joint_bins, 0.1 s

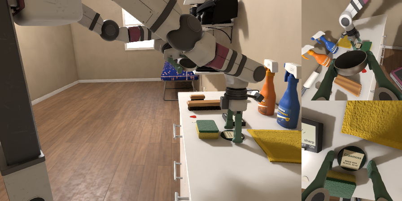R joints 34 30 26 -149 67 -156, 470 -369 15, 0 0 -100, -70 -71 0, 89. L joints 54 -10 44 61 -78 91, 522 -124 211, -9 -88 -46, -97 19 -16, 73. Torso joints 937. Camera -143 -698 329, 60 75 -29, 77 -63 -4

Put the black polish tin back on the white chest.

123 130 145 128 139 133 227 127 128 129 128 128 128 163 128
